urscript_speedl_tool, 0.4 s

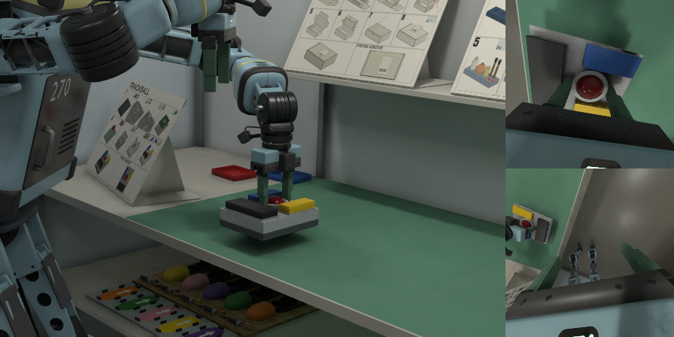R -60 190 1460, 0 100 0, -16 0 -99, 110. L 60 490 1743, 0 100 1, 73 -1 68, 61. Base. Camera 1362, 0 23 97, 100 -2 0

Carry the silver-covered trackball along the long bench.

speedl(in_tool([0.000, 0.000, 0.000, 0.00, 0.00, 0.00]), a=5) # right
rq_move(0) # right
speedl(in_tool([-0.029, -0.015, 0.071, 0.00, 0.00, 0.00]), a=5) # left
rq_move(134) # left
set_base([0.000, 0.000, 0.000])
